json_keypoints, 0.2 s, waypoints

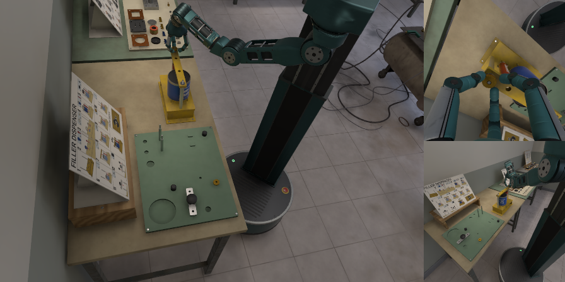R 41 -613 1018, -1 -1 -100, 64 77 -1, 28, tips 0 -28 155, 17 10 152, -17 10 152. Base. Camera 1084 73 1974, -56 -22 -80, -51 85 13
{"arm": {"points": [41.9, -611.2, 1138.0, 25.7, -631.0, 1018.3, 56.2, -594.2, 1017.6], "thumb": [0.0, -28.0, 154.8], "index": [16.9, 9.8, 151.7], "middle": [-16.5, 9.5, 151.9]}, "base": [0.0, 0.0, 0.000]}

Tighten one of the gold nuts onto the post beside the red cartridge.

{"arm": {"points": [29.0, -595.3, 1136.8, 13.0, -614.1, 1016.9, 43.6, -577.2, 1016.6], "thumb": [0.0, -22.0, 151.7], "index": [19.9, 11.8, 151.7], "middle": [-19.1, 11.3, 151.9]}}
